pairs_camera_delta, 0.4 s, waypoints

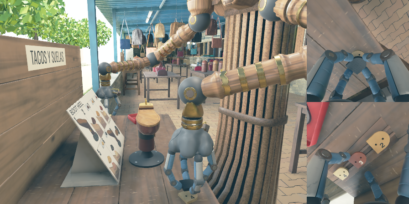R -293 73 1382, 0 97 25, -98 5 -19, 64, tips 0 -42 178, 146 0 158, 0 42 179, -146 0 157. L 111 246 662, 0 98 22, 98 -4 17, 44, tips 0 31 177, 30 0 177, 0 -33 179, -29 0 177. Camera 433, 0 -98 -22

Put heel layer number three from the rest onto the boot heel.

R: position x=+0 y=+2 z=+1 rotation rx=-0.1 ry=-0.2 rz=+0.3 grip=-1 thumb thumb_x=+0 thumb_y=+0 thumb_z=+0 index index_x=+0 index_y=+0 index_z=+0 middle middle_x=+0 middle_y=-1 middle_z=+0 ring ring_x=+0 ring_y=+0 ring_z=+0 | L: position x=+0 y=+0 z=+0 grip=-15 thumb thumb_x=+0 thumb_y=-11 thumb_z=-6 index index_x=-15 index_y=-1 index_z=-7 middle middle_x=-1 middle_y=+23 middle_z=-11 ring ring_x=+15 ring_y=-1 ring_z=-7
